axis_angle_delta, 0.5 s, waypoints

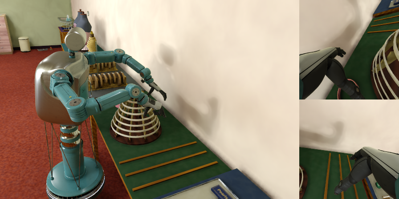R 618 -315 313, 8 31 -95, 99 -11 5, 70, tips 15 -12 123, 15 101 125, 6 43 74. L 634 197 167, -8 -19 -98, -99 15 5, 96, tips 15 32 110, 21 -125 111, 4 -125 113. Base. Camera 566 -1423 950, 1 90 -44, 100 0 4

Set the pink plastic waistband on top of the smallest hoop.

right position: 0.0 0.0 0.0; gripper: 7.0; thumb: 0.0 0.0 0.0; index: 0.0 0.3 -0.1; middle: 0.0 0.1 0.0
left position: 0.3 8.9 -8.0; rotation: 0.92 -0.37 -0.12 10.5; thumb: 0.0 -0.4 0.3; index: 0.0 0.3 0.2; middle: 0.0 0.0 0.1
base: 0.0 0.0 0.0
